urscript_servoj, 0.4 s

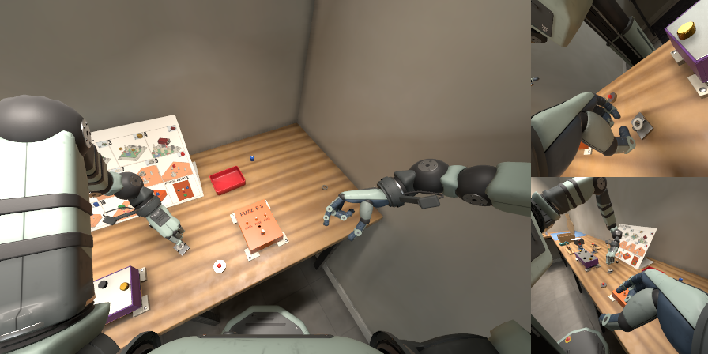R joints 157 47 -3 125 -17 -51 -42, 315 -161 231, -63 44 -64, 58 82 0, 28, tips 13 11 105, 13 67 105, 5 36 62, -8 34 55. L joints 122 11 -28 103 -52 -46 -125, 361 273 58, -1 -2 -100, 58 81 -2, 8, tips 14 -25 88, 15 -53 88, 5 -37 61, -8 -34 54. Torso joints 739. Base. Head 0 52. Camera 130 0 646, 62 0 -78, 0 -100 0
servoj([2.7350, 0.8268, -0.0601, 2.1825, -0.2909, -0.8849, -0.7276]) # right
rq_move(167) # right
set_thumb([0.013, 0.011, 0.105]) # right
set_index([0.013, 0.067, 0.105]) # right
set_middle([0.005, 0.036, 0.062]) # right
set_ring([-0.008, 0.034, 0.055]) # right
servoj([2.1210, 0.1877, -0.4876, 1.8013, -0.9046, -0.7965, -2.1844]) # left
rq_move(231) # left
set_thumb([0.014, -0.025, 0.088]) # left
set_index([0.015, -0.053, 0.088]) # left
set_middle([0.005, -0.037, 0.061]) # left
set_ring([-0.008, -0.034, 0.054]) # left
set_torso([0.739])
set_base([0.000, 0.000, 0.0000])
set_head([-0.0005, 0.8997])

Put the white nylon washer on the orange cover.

rq_move(166) # right
set_index([0.013, 0.068, 0.105]) # right
servoj([2.0429, 0.1752, -0.4677, 1.7990, -0.8814, -0.7229, -2.2126]) # left
rq_move(201) # left
set_thumb([0.014, -0.019, 0.090]) # left
set_index([0.014, -0.060, 0.091]) # left
set_middle([0.005, -0.037, 0.063]) # left
set_ring([-0.008, -0.034, 0.056]) # left
set_base([0.000, 0.000, 0.0002])
set_head([-0.0016, 0.8993])
